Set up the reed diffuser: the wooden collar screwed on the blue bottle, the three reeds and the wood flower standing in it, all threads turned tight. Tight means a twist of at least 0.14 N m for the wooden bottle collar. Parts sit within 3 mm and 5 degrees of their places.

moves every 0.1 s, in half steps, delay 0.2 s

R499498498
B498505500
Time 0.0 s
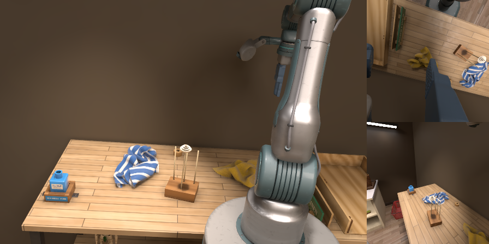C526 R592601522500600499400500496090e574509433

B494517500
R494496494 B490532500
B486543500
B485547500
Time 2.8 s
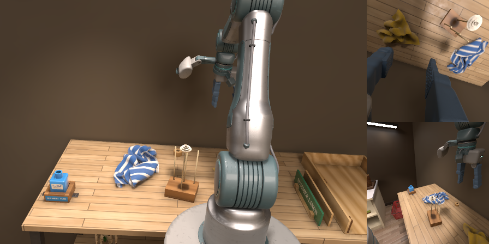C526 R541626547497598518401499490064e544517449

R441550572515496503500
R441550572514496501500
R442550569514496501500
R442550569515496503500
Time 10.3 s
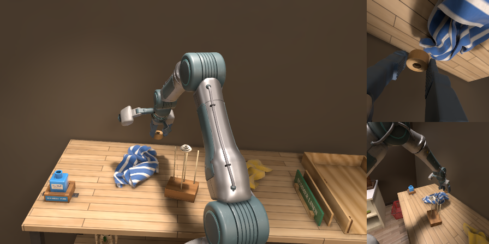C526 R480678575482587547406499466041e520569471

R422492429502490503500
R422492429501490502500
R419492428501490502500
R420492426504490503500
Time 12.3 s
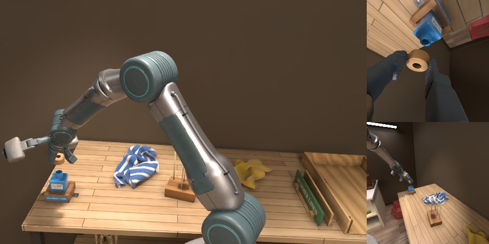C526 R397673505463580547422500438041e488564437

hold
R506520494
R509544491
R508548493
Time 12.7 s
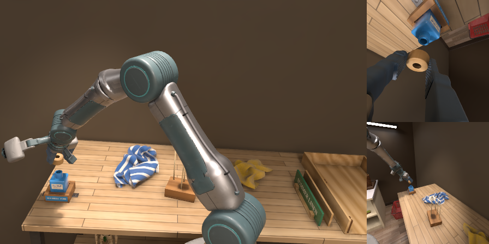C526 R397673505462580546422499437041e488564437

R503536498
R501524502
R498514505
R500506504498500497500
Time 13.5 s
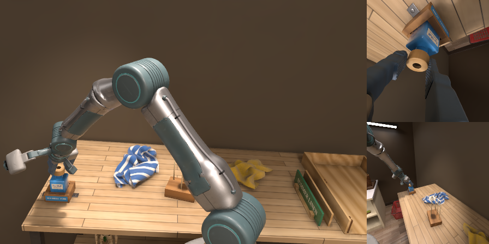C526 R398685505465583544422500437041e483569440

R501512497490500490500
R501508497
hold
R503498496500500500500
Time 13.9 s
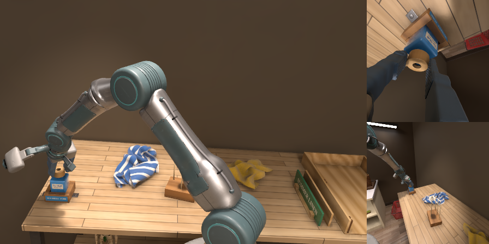C526 R397687506470588537422500437041e481572442

hold
hold
R503498496500500500519
hold
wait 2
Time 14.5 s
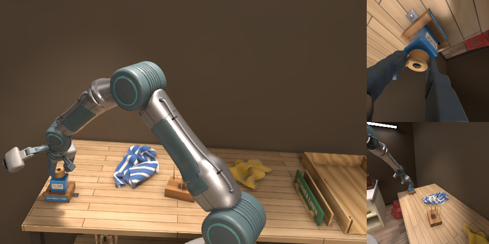C526 R397687506470588537422500437041e481572442

hold
hold
R503496498499496498500
R503500496496482484500
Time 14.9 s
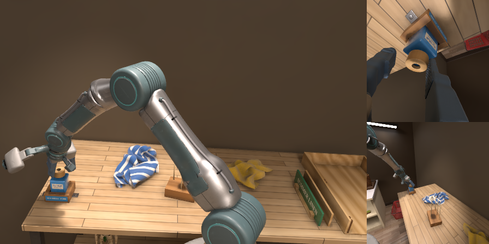C526 R397688505471588536422500437060e481572442

R504504491492462470500
R507508484492436461500
R514508481493416458500
R523502483492408461500
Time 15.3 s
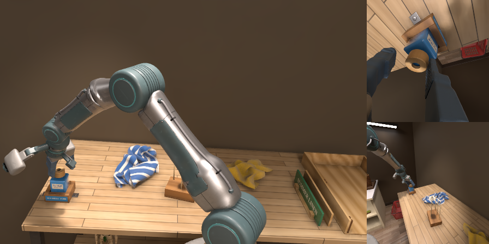C526 R398688505476592530432506427060e479574444

R527498487488404466500
R528494493483402470500
R529494498484402475500
R528494505490404483500
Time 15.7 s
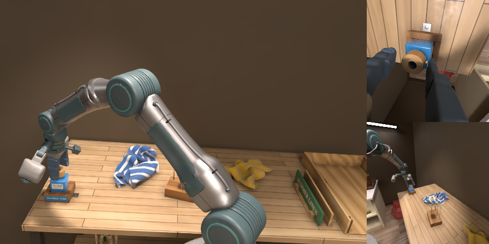C526 R401689501490599511495511401060e477579448

R523496508498404492500
R521496513502402499500
R517496518502402499500
R512498521502404499500
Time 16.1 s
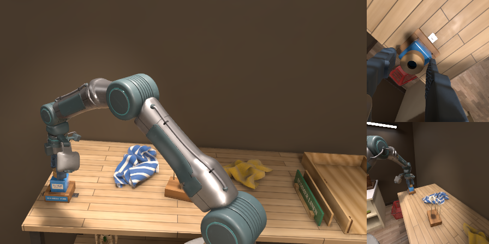C526 R406689502500600499564500423060e477583452

R506500519502404499500
R505498520502404499500
R503496521503404501500
R497496520501402502500
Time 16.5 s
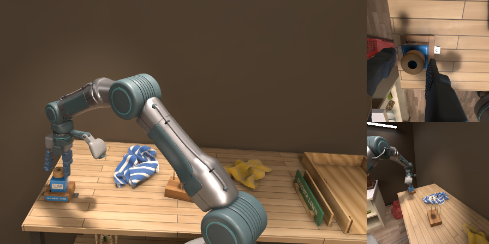C526 R409689507500600499599500486060e477584455

R493496516502410499492
R490496506502444499500
R490496494501480502460
R495498491501498502460
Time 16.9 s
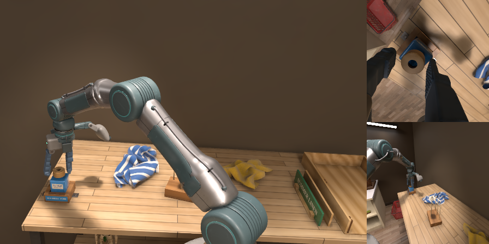C526 R408689512500600499584500554060e477587457

R500498496501502502460
hold
hold
R503496496500500500500
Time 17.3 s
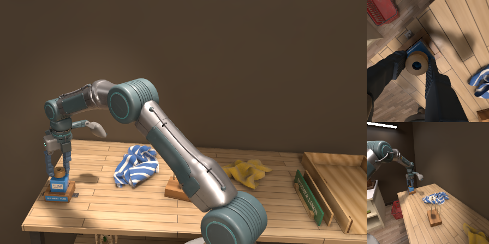C526 R406689511500600500579500561041e476588457

hold
hold
R503496498
hold
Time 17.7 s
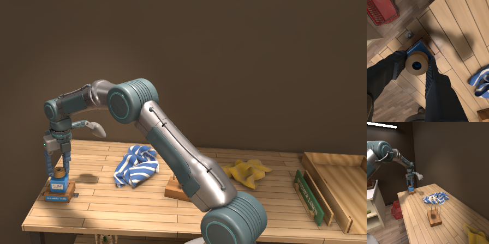C526 R406689511500600500579500561041e476588457

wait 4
R504498495498522501500
R506498490498548501500
R507500484500574500500
R508500482500592500500
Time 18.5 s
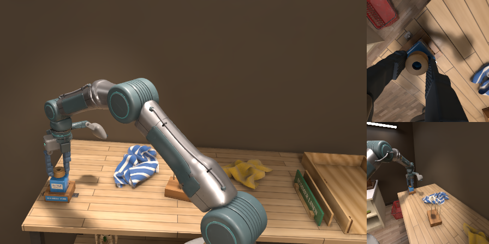C526 R406689511500600500586500552041e476588457

R504500479498602501500
R502500478498604501500
R498500480497604499500
R495500480497604502500
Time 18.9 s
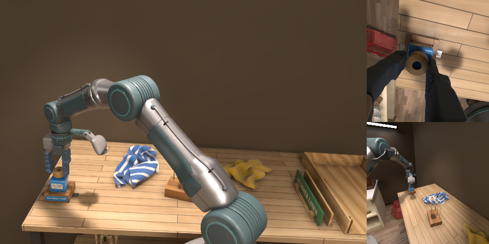C526 R407689507500600501599500484041e477585455

R492500482498604501500
R489500485498604501500
R487500489498604501500
R486500492498604501500
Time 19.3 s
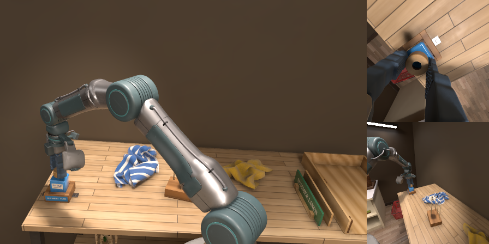C526 R405689504500600501559500419041e476585453

R484500495498604501500
R484500500499604503500
R486502503501604502500
R488502507501604502500
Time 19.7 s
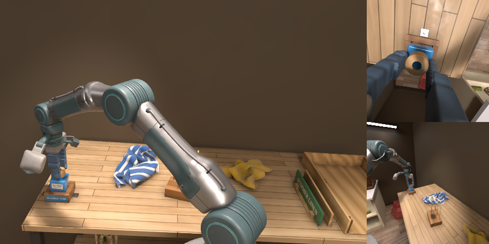C526 R401689503501600499484500401041e473587453

R490502510501604502500
R493502513501606502500
R496502514500606500500
R500502516500604500500
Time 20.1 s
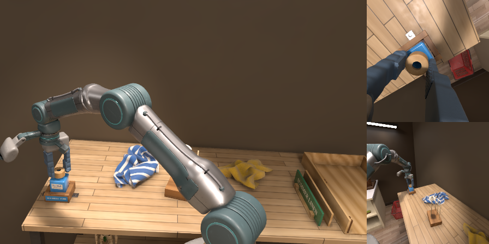C526 R398689505500600499419499442041e472591454

R504502516502604499500
R509500516502604499500
R512500514500604500500
R515500515499604498500
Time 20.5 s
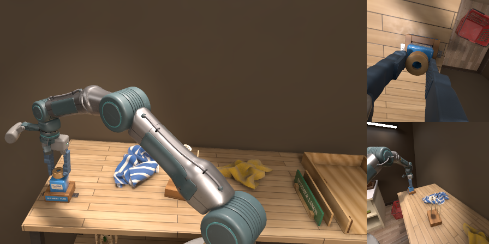C526 R397689509499600500401500517041e471594456

R517500514499604498500
R519500510501604497500
R519498505501604497500
R522498502499604498500
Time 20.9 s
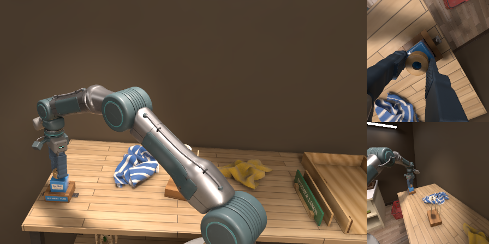C526 R399690512499600499443500582041e472595458

R522498499499604498500
R520498495499598498519
R514498497499560498500
R506498499499520498500
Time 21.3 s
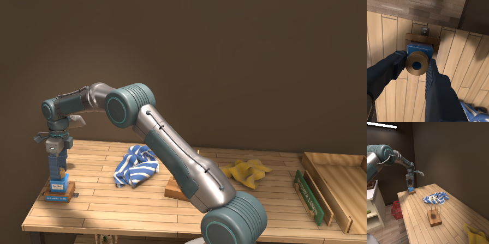C526 R403690513500600500517500599041e474592458

hold
hold
R503496496
hold
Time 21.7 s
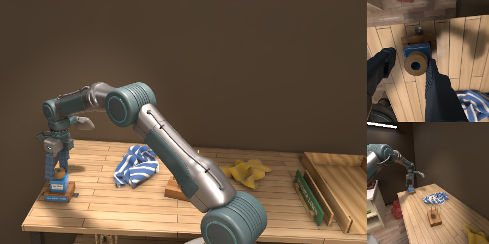C526 R404690513500600500534500594060e474591458

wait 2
R498494505500478500500
R495494512500454500500
R489494509501426502500
R482496501501406502500
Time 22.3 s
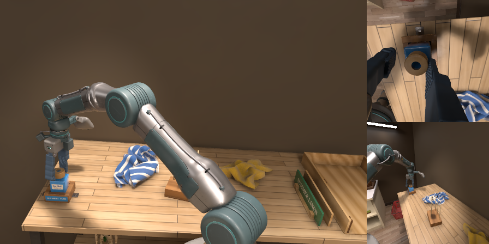C526 R404690513501600500528500596060e474592458

R479496491500398500500
R479498487500396500500
R481496483501396502500
R487496480501396502500
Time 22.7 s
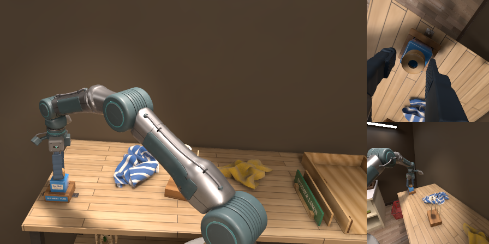C526 R400689514501600499464501593060e472596459

R489496476501396502500
R493498474501396502500
R499496473501396502500
R503496473500396500500
